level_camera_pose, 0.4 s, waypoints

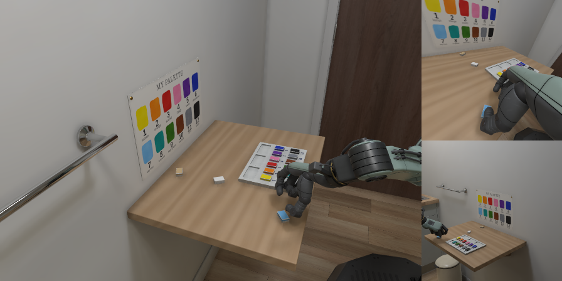R 174 539 621, -44 90 -6, -16 -1 99, 29, tips 22 23 129, 22 89 130, 8 53 90, -13 48 80. Base. Camera 1375, -2 48 87, 100 3 0
R543635405456590494484499599029t500500500i500500500m500500500r500500500 B500500500

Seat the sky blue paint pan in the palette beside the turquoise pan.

R542638401457590489476500597029m500499499
